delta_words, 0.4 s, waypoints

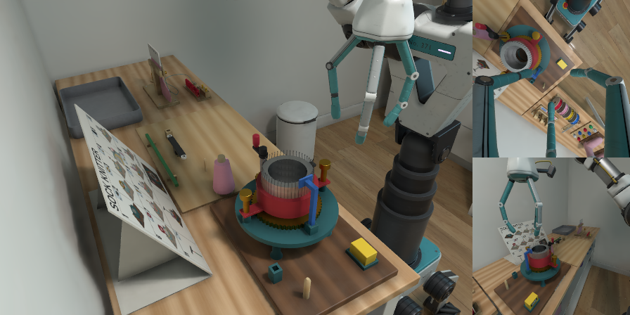R 197 322 532, -5 100 -3, 67 1 -74, 85, tips 0 -49 199, 42 25 199, -42 24 199. Base. Camera 648, -3 58 81, 100 5 0

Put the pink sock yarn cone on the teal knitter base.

R left 72 up 29 away 70 ccw 34 tipleft 11 open 1t500500500i500500500m499500500 B500500500
